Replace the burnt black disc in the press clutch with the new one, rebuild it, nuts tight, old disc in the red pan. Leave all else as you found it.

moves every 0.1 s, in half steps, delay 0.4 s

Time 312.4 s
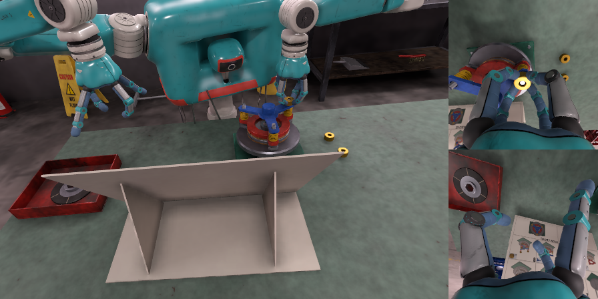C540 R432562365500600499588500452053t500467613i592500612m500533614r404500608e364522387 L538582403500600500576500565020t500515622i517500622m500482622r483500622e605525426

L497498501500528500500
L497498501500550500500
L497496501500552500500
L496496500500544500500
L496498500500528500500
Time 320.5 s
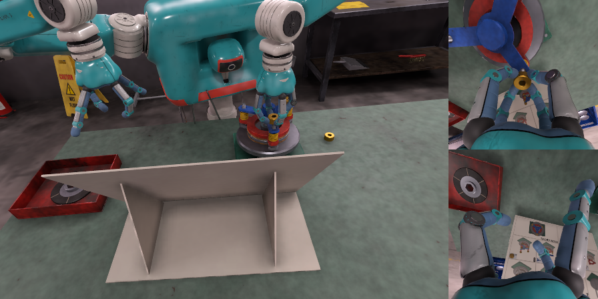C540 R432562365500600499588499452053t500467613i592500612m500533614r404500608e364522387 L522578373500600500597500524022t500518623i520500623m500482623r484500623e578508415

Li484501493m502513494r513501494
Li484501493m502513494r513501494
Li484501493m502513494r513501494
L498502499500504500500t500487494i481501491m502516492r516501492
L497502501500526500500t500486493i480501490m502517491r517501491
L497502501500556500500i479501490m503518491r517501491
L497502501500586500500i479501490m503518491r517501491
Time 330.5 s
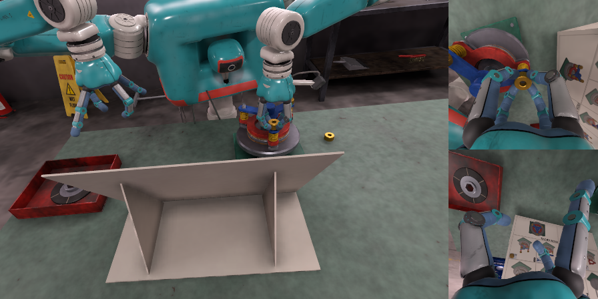C540 R432562365500600499588499452053t500467613i592500612m500533614r404500608e364523387 L523581374500600500547500412022t500517623i518500623m500482623r482500623e582518413

L501496503500612500500
L501496503500612500500
L502496501500612500500
L502496501500612500500
L502496501500612500500
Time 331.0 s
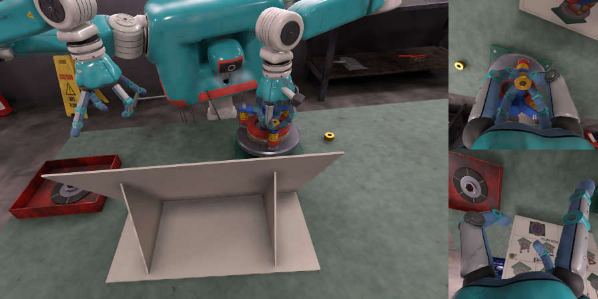C540 R432562365500600499588499452053t500467613i592500612m500533614r404500608e364523387 L523581374500600500446500416022t500517623i518500622m500482623r482500623e583522412

L502496501502612501500
L502496501502614501500
L502496501500614500500e502500501
L500496500499612502500m500519490
L500496500499612502500
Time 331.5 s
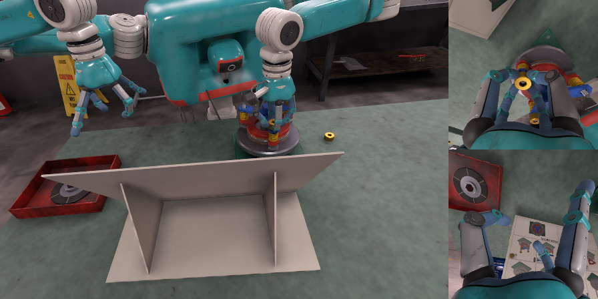C540 R432562365500600499588499452053t500467613i592500612m500533614r404500608e364523387 L523582374500600500400500505022t500517623i518500622m500482623r483500623e583526412

L500496500500612500500
L500496500500612500500
L500496500500612500500
L500496500500610500500
L500496500499598502500
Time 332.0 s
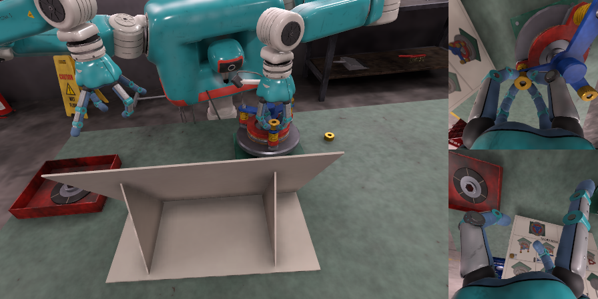C540 R432562365500600499588499452053t500467613i592500612m500533614r404500608e364523387 L523582374499600500456500590022t500517623i518500623m500482623r483500623e584528412

L499496502499580502500
L499496502500552500500
hold
L499496502500504500500
hold
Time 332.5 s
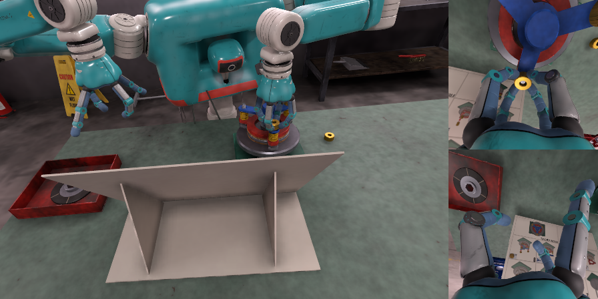C540 R432562365500600499588499452053t500467613i592500612m500533614r404500608e364523387 L523582374500600500553500585022t500517623i518500623m500482623r483500623e584530411

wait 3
L497494501
hold
hold
L497494501500492500500t500490496i487500494m500514494r514500494
L499494502500484500500t500497499i496500499m500504499r504500499
L499494502500468500500t500501500i501500500m500499500r499500500
L497496501500448500500t500502500i502500500m500498500r498500500
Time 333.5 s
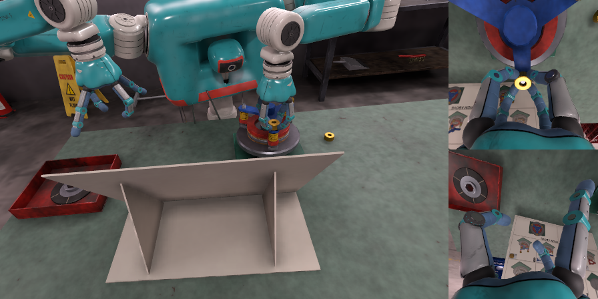C540 R432562365500600499588500452053t500467613i592500612m500533614r404500608e364523387 L523582374500600500571500570022t500517623i518500623m500482623r483500623e584531411

L499496502500422500500t500503499i503500499m500497499r497500499
L499496502498400499500t500504499i504500499m500496499r496500499
L499498502499388497500t500505500i505500500m500495500r495500500
L499498502500386500500t500504500r496500500
L499498502500386500500
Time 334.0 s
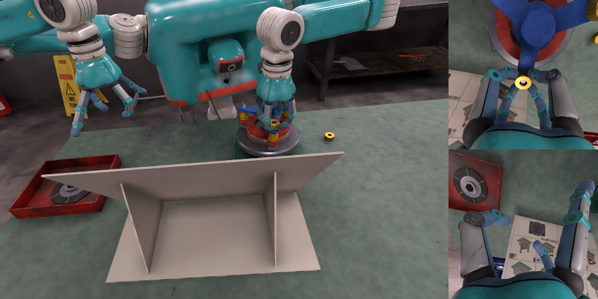C540 R432562365500600499588499452053t500467613i592500612m500533614r404500608e364523387 L523581374500600500545500589027t500520624i520500623m500480623r480500624e583530411

L502496501500386500500
L501496503500386500500e499484502
L501498503500386500500
L499498502498386499500
L499498502501386498500
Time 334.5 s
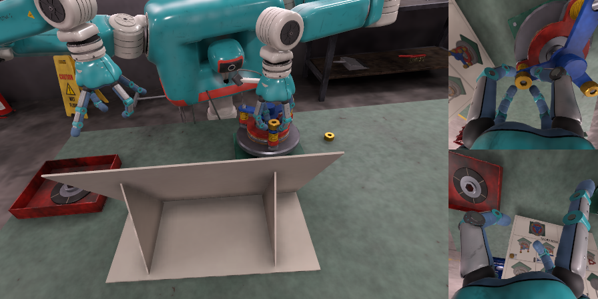C540 R432562365500600499588499452053t500467613i592500612m500533614r404500608e364523387 L522581374500600500445500584037t500525623i525500623m500475623r475500623e583528411

L499496502500384500500
L499498502498386499500
L502498501499386497500
L499496502500386500500
L499496502500386500500
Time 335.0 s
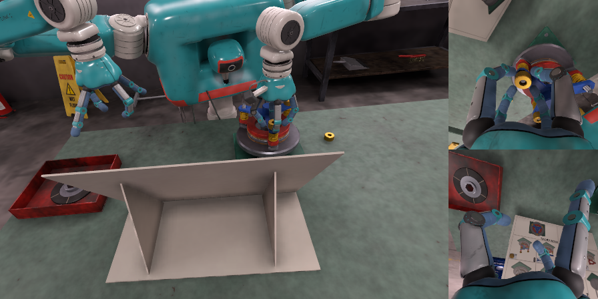C540 R432562365500600499588499452053t500467613i592500612m500533614r404500608e364523387 L523581374500600500400500491037t500525623i525500623m500475623r475500623e583525412

L502498501500386500500
L500498500498386499500
L499498502498386499500
L499496502500386500500e493476503
L499496502500386500500
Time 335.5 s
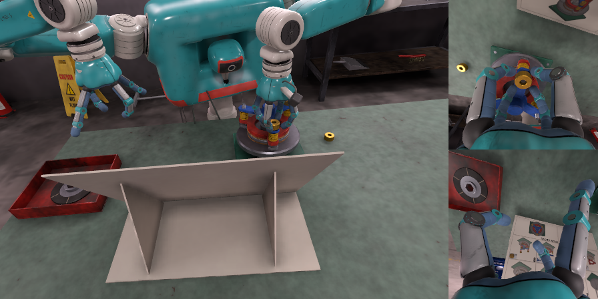C540 R432562365500600499588499452053t500467613i592500612m500533614r404500608e364523387 L523581374500600500461500408037t500525623i525500623m500475623r475500623e583522412

L499496502501384498500
L499498502501386498500
L500498500500386500500
L502498501498390499500
L501496503498406499500
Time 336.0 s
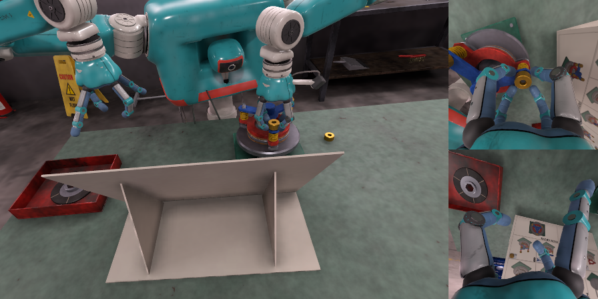C540 R432562365500600499588499452053t500467613i592500612m500533614r404500608e364523387 L523581374500600500563500422037t500525623i525500623m500475623r475500623e581517413

L499496502500430500500
L499498502500462500500
L499498502500486500500
hold
hold
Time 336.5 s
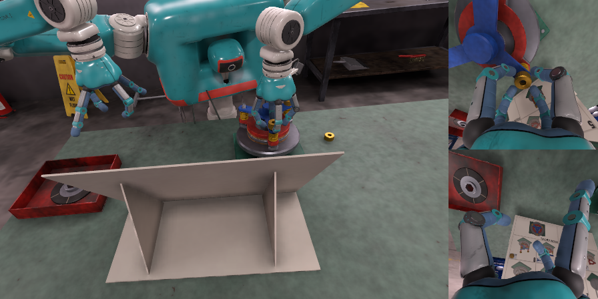C540 R432562365500600499588499452053t500467613i592500612m500533614r404500608e364523387 L523581374500600500600500508037t500525623i525500623m500475623r475500623e580512414

L500498500500508500500t500496500i497500500m500504500r504500500
L500498500500514500500i496500500m500505500r505500500
L499498502500512500500t500496500i496500500m500505500
L501496503500508500500t500496500i496500500m500505500r505500500
L501496503500506500500t500496500i496500500m500505500r505500500
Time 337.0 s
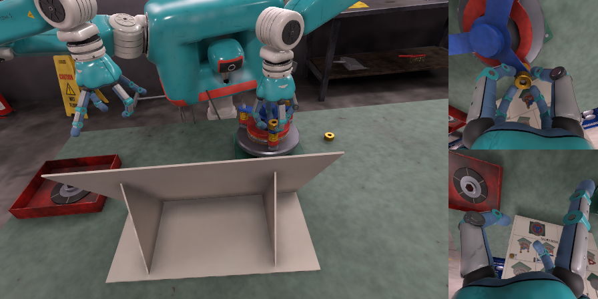C540 R432562365500600499588499452053t500467613i592500612m500533614r404500608e364523387 L523581374500600500598500518037t500525623i525500623m500475623r475500623e579511414

L499498502500506500500t500496500i496500500m500503500r505500500
L499498502t500499500i499500500r501500500
L499498502500508500500t500495497i492500496m500510495r508500496
L499498502500532500500t500490494i485500492m500517491r516500491
L499498502500560500500t500487493i480500490m500521489r520500489
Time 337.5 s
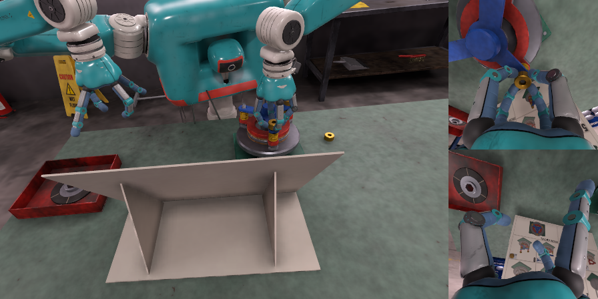C540 R432562365500600499588499452053t500467613i592500612m500533614r404500608e364523387 L523581374500600500600500509026t500519623i520500623m500480624r481500624e580512414

L499496502500586500500i482500491
L499496502500602500500
L501496503500610500500
L501496503499612502500
L501496503502612501500
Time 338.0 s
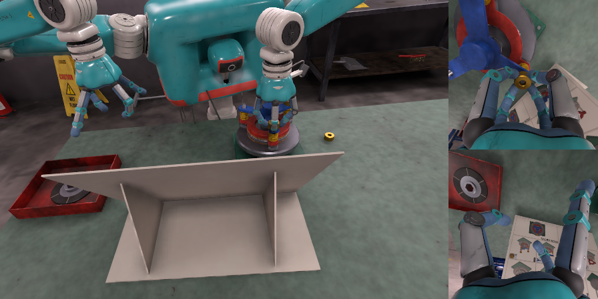C540 R432562365500600499588500452053t500467613i592500612m500533614r404500608e364523387 L523581374500600500597500476023t500518622i519500622m500482623r483500622e580513414

L501496503500612500500
L501496503500612500500
L501496503500612500500
L501496503500612500500
L501496503499612502500
